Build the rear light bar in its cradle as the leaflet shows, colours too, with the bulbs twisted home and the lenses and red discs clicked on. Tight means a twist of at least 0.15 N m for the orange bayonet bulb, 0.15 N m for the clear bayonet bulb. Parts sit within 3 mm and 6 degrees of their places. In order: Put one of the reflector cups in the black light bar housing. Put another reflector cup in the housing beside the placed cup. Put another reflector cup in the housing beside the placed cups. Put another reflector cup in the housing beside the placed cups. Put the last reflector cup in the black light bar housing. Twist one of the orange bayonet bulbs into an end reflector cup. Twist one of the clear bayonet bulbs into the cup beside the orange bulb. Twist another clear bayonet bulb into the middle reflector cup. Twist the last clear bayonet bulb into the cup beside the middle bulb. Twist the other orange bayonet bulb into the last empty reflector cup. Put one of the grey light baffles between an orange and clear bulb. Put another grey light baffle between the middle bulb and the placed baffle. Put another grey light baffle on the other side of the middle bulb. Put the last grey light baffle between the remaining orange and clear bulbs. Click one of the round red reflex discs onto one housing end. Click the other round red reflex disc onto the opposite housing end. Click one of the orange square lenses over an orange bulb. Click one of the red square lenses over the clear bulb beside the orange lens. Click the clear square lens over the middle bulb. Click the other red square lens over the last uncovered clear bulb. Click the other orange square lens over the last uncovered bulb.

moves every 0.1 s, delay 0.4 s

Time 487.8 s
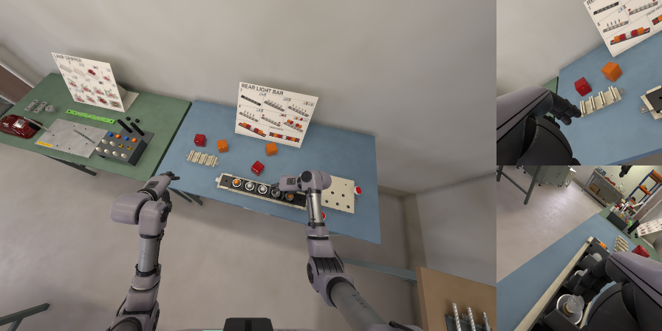C565 R544707308495600500402495517052t515515621i524582625m505584625r489540566l473538560e561652228 L424666297500600500500500400096t515512623i526395624m505394625r484394622l460398603e424652199 E500566

R541475477499515499500t503509502m500508501
R547488473499517499500t502506501
R549496473500519499500t501502501m500502500
R550500472500519499500
R551502471499519499500
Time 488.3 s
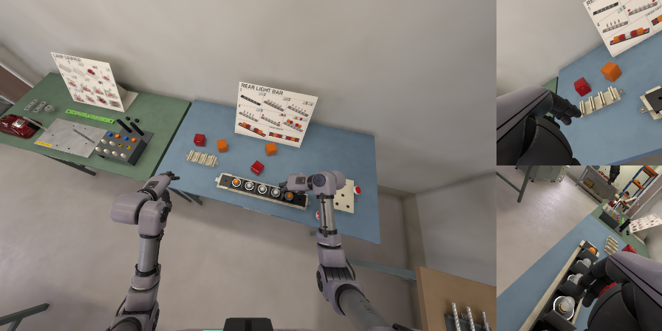C565 R553693303496600500403496525059t513506623i524582625m505577625r489540566l473538560e570653220 L424666297500600500500500400096t515512623i526395624m505394625r484394622l460398603e424652199 E500566

R549510473499518499500
R543521476500516500500
R532535481500512500500
R520543488500508499500
R507539495
